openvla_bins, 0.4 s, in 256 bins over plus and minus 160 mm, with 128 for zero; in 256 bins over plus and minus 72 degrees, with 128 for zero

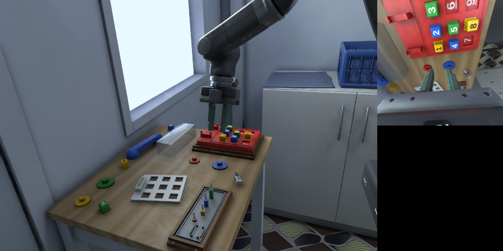R 86 7 821, -8 99 11, 87 13 -47, 28. Camera 430, -8 -92 -39

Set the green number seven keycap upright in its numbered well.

66 151 87 128 136 133 65
